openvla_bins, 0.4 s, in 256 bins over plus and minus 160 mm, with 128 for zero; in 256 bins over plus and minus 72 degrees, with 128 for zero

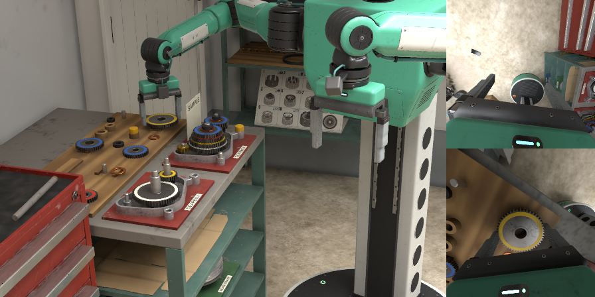R -184 -90 2214, 3 91 41, 93 -18 33, 96. L 218 -2 1307, 3 91 40, -81 -21 55, 110. Base. Camera 836, -3 -92 -40

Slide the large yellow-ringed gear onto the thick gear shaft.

129 95 76 128 124 127 198 128 128 128 128 128 128 255 128 128 128
